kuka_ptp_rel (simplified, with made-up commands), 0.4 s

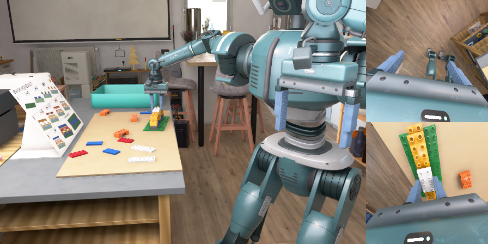R joints 75 128 -103 75 -73 68 77, 15 -735 92, 0 -1 -100, 71 -71 1, 31. L joints 113 60 -90 110 -72 104 -128, 402 273 302, 1 -1 -100, 0 -100 1, 110. Torso joints 386. Base. Camera 921 552 487, -61 -74 -29, -77 64 -2

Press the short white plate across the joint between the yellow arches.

R: PTP_REL {A1 0.29, A2 -0.48, A3 -0.51, A4 -0.88, A5 0.21, A6 -0.14, A7 -0.47}
R: GRIP(0.0)
L: PTP_REL {A1 0.02, A2 -0.07, A3 0.01, A4 0.01, A5 0.02, A6 0.02, A7 0.07}
SET_base({forward 0.0, left 0.3, turn_left 0.04})
